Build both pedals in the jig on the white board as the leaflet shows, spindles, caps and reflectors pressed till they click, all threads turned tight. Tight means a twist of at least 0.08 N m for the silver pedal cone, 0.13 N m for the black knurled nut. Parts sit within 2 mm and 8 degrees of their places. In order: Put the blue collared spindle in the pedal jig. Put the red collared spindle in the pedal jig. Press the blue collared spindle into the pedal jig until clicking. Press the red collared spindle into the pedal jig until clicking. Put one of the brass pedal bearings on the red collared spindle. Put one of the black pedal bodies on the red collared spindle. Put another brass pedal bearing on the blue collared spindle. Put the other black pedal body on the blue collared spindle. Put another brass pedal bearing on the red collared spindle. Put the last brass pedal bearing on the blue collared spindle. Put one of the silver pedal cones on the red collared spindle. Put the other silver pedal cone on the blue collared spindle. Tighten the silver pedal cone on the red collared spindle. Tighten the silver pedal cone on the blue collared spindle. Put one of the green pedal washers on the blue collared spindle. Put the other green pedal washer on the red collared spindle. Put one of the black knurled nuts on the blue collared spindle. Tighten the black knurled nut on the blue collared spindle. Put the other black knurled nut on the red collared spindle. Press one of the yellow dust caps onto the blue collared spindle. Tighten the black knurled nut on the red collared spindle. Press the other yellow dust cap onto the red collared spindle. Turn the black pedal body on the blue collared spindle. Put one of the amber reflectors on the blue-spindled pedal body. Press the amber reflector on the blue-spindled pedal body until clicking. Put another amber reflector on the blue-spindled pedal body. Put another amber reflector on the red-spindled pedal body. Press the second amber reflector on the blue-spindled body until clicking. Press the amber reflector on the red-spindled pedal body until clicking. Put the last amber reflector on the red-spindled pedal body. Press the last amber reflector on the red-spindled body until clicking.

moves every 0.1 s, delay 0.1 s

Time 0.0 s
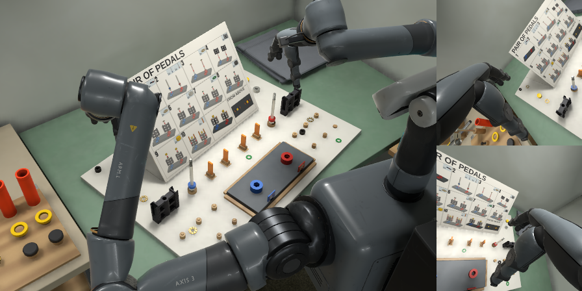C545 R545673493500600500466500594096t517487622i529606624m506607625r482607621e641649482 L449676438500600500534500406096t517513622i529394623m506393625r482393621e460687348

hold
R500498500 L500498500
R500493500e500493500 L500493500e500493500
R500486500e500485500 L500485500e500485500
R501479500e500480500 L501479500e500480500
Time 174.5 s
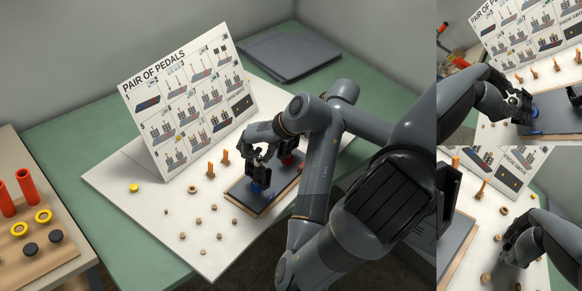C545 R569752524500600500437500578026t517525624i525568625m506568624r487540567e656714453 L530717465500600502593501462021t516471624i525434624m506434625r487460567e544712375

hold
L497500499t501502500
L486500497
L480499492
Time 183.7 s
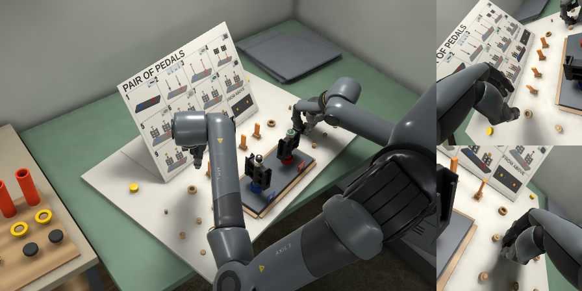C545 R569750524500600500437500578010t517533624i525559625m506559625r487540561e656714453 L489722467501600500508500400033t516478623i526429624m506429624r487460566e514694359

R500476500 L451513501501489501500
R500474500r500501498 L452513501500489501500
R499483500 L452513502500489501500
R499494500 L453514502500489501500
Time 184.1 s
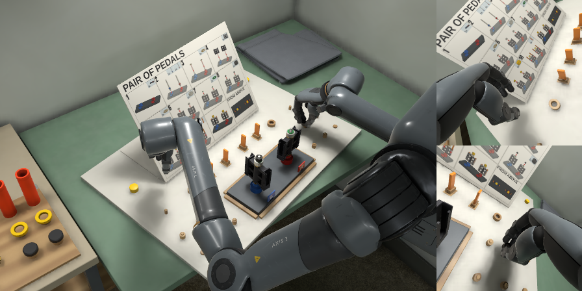C545 R569741524500600500437500578010t517532624i525558624m506559625r487541558e655714455 L467728468501600500524500403033t516478623i526429624m506429624r487460566e511692365

Rr500501499 L458516502500488501500
L466519501500487501500
L481521501500487501500
L494521500501489501500
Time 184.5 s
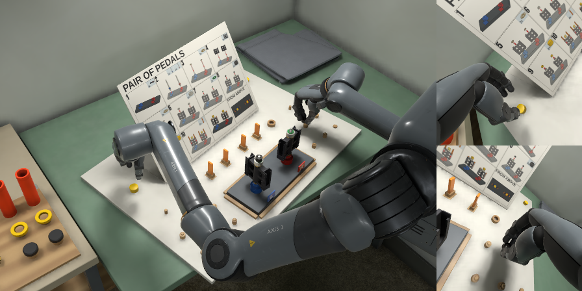C545 R569739524500600500437500578010t517532624i525558624m506559625r487542557e655715455 L449735469501600500541500409033t516478623i526429624m506429624r487460566e509689373

L500514500501493501500
L501506500
hold
hold
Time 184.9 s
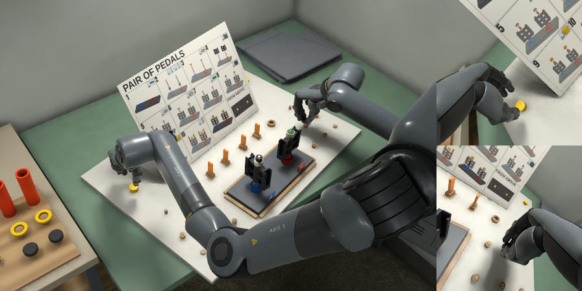C545 R569739524500600500437500578010t517532624i525558624m506559625r487542557e655715455 L447741469500600501551501414033t516478623i526429624m506429624r487460566e511691375

R498490496500493500500 L501508499
R496480492500486500500 L501517499
R494478487500483500500 L501520499
R492481482499482500500 L500519499
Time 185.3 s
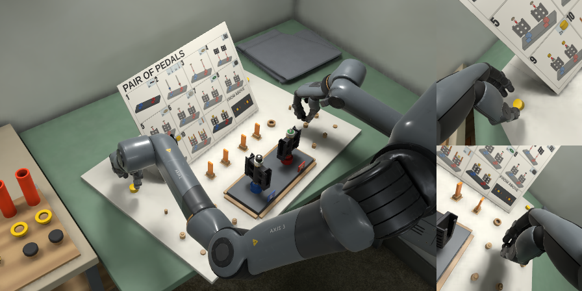C545 R568735522500600500430500571010t517532624i525558624m506559625r487542557e656714457 L448744469500600501551501414033t516478623i526429624m506429624r487460566e512692375

R491481479499482500500 L500516499499500500500
R490480478500482500500 L500511500
R490480478500482500500 L500506500
R489480477499482500500 L500502500
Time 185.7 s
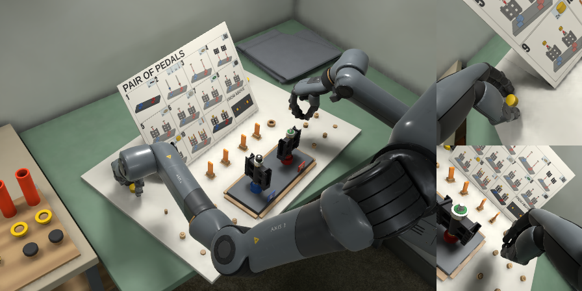C545 R564727514501600500413500550010t517532624i525558624m506559625r487542557e657713463 L448751469500600500551500414033t516478623i526429624m506429624r487460566e513693377

R489480477499482500500
R489480477500481500500t502510498m500494497r500501500
R490480478500482500500
R490480478499482500500
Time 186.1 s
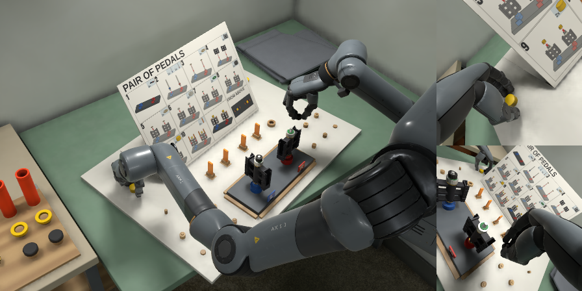C545 R559718504501600500403501524010t517532624i525558624m506559625r486542557e655712469 L448752469500600500551500414033t516478623i526429624m506429624r487460566e513693377

R490481479499482500500
R491483480500482500500
R492489482500482500500
R493497485499482500500
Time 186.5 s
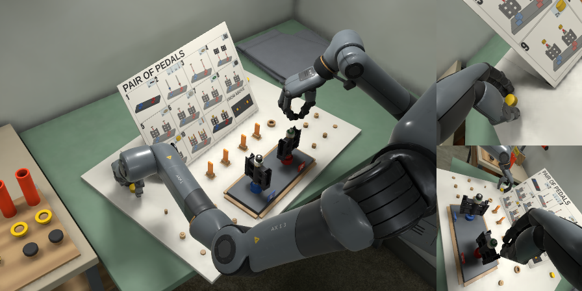C545 R555710495501600500400501497010t517532625i524558624m506558624r486543557e649711476 L448752469500600500551500414033t516478623i526429624m506429624r487460566e513693377

R495508492499483500500
R498516497500485500500 Li500500501
R500513499500491500500
hold
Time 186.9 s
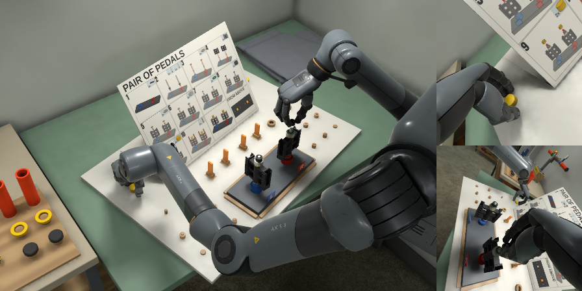C545 R553713491501600500404501472010t517532625i524558624m506558624r486543557e648709479 L448752469500600500551500414033t516478623i526429625m506429624r487460566e513693377

Li500499500
L500501500
Lt500497500i500505499m500503500
R500500501499500500500 Lt500495500i499506500m500505500
R500501501
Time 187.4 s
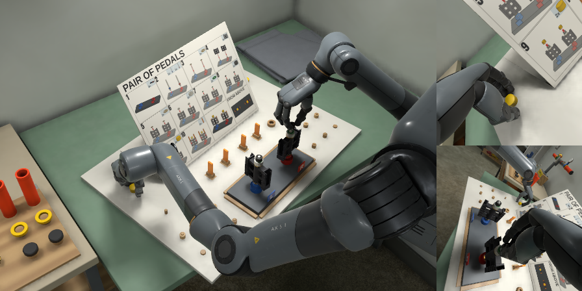C545 R553714490501600500405501469010t517532625i524558624m506558624r486543557e648709479 L448751469500600500551500414032t517478623i526429625m506429624r487460566e513693377

R500502501 Lt500496500i499506500m500505500
R500503500 Lt500496500i499508499m500505500
R500505500 Li499508499m500505500
R500506500 Lt500499500i499507499m500502500
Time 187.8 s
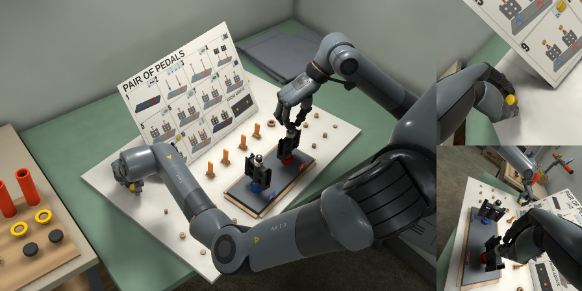C545 R553715491501600499405501469010t517532625i524558624m506558624r486543557e649709479 L448751469500600500551500414020t517472623i525435625m506436625r487460566e513693377

R500506500 Lt500498499i500502499
R501505500 Lt501494499i500503499m500502499r500500499
Lt501491498i500503499m500503499r500500497
Li500504499
